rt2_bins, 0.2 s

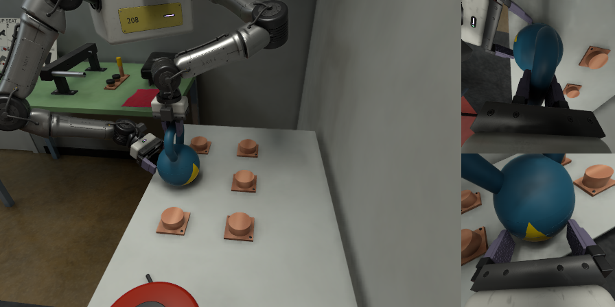R 283 -112 52, 83 42 -38, 45 -89 0, 94. L 344 -81 194, 0 0 -100, 65 76 0, 27. Base. Camera 1061 -359 653, -67 45 -59, 56 83 0

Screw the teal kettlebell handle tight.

0 132 130 127 128 128 128 0 127 127 122 128 128 117 255 128 128 128
